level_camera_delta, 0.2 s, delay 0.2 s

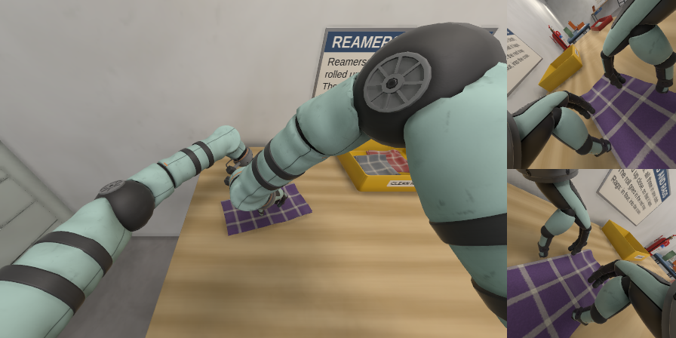R 50 444 353, -5 99 11, 80 -2 60, 49, tips 13 9 105, 18 70 105, 4 70 105. L 26 447 444, 3 99 -10, -98 1 -21, 49, tips 12 -8 105, 18 -70 105, 3 -71 105. Base. Head 0 30. Camera 490, 0 64 77, 100 0 0

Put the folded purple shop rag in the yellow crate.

R500510501498496498501t500499500i501500500m500500500 L500508500501500500501t500500500i500500500m500500500 B500500500 E500499
